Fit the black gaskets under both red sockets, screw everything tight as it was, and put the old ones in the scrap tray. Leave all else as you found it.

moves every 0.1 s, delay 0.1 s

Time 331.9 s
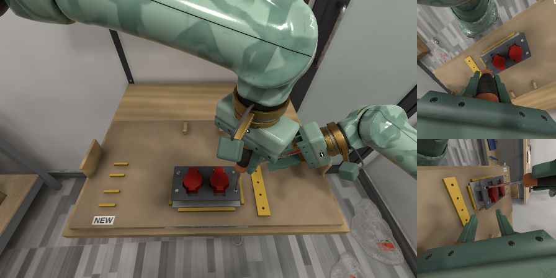C549 R531595315418557499443418499042e620576259 L514576300500600500435500576030e443504301 E500550

L500504499499563500500
L500504499499563500500
L500504499499562500500
L500504500498562500500
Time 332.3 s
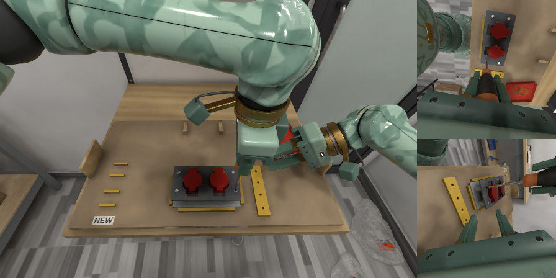C549 R531595315418557499443418499042e620576259 L514576300499600500519500598030e442515306 E500550

L500504500498562500500
L499504499499563500500
L499504499499562499500
L499504499499562500500
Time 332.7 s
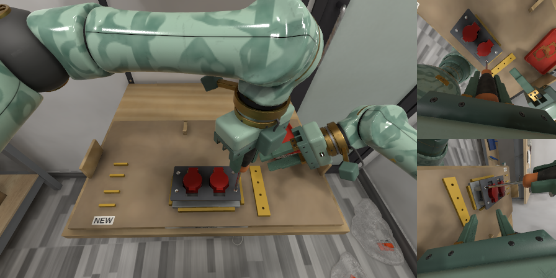C549 R531595315418557499443418499042e620576259 L514575300499600500588500547030e442526308 E500550

L500504499499562500500e505532501
L500504499499563500500e506533500
L500504499499563500500e506531499
L500504499499562500500e503521499
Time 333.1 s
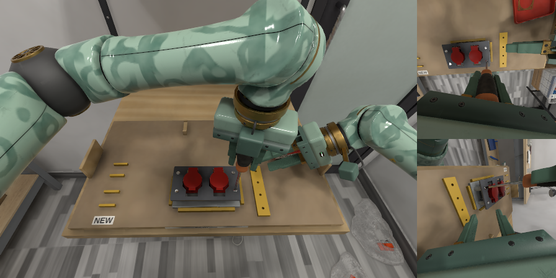C549 R531595315418557499443418499042e620576259 L514575300499600501587501451030e445539308 E500550

L500504500498562500500e500510499
L500504500498559500500e500508499
L500504499499538500500
hold
